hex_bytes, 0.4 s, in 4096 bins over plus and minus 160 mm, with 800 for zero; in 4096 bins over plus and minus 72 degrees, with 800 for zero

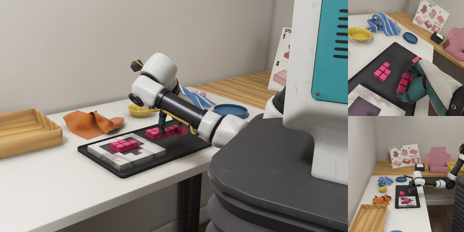R 5 407 1065, -14 98 14, 68 -1 73, 38, tips 15 10 124, 15 82 125, 6 44 67, -10 40 59, -21 39 53. Base. Camera 468, 1 33 94, 100 -3 0

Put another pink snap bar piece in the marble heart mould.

97C51676D8A280A4D6C0E8008008008008008008008007E38038067F47F88107E5800800800
